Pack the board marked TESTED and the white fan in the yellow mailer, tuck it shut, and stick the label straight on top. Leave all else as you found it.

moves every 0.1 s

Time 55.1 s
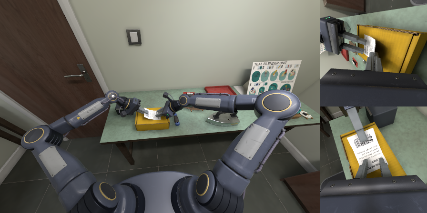C547 R494639362432571520528500596030e591564308 L479636360577564505436577496000e382603299

L499503499
L500500499
hold
L500499499500500500514
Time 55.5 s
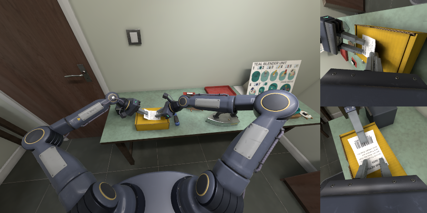C547 R494639362432570521528499596031e591564308 L478638360576564505436577496000e381604299

hold
R501504498499500499500
hold
R501503498 L499499499
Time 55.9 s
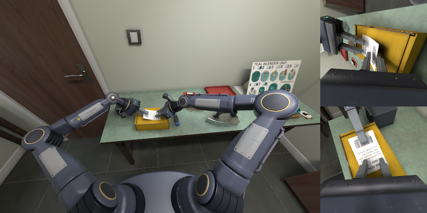C547 R494639362432570521528499596030e591564308 L478637360577564505436577496014e381604299

R501495498 L491497499
R497487498 L481494497500499500500
R482487498 L472487491500494500500
R469495496e479496513 L469482483500489500500
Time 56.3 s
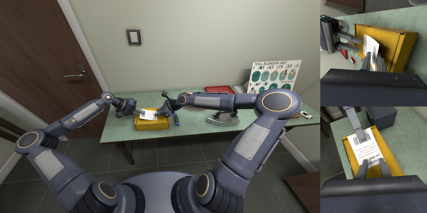C547 R491636361432571520528500596030e588561307 L472635359576564508436577494014e377602293

R476507497e483502516 L473479477500484500500
R491515498 L481479476500483500500
R500512499 L491487484500489500500
R501504499 L497495494
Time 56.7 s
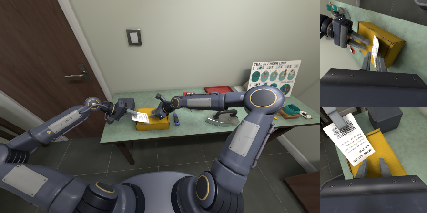C547 R485640361432570520528500596031e583563312 L463628351573564523439577481014e371593276

R501494499
R498487499
R483487498
R470495497
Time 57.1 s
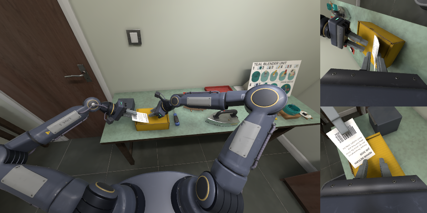C547 R482637361432571520528500596030e581560311 L463628350573564523439577481014e371593275

R475507497
R490515499
R500512499
R503506499
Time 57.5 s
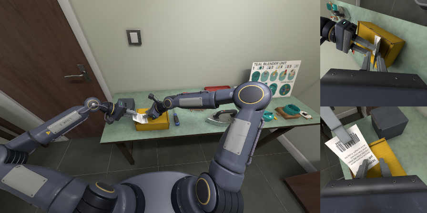C547 R475640360432570520528500596031e575561315 L463628351573564523439577481014e371593276

hold
hold
R511486497500501499540 L498493491500495500540
R521470494500502499540e519487476 L498489483500489500540
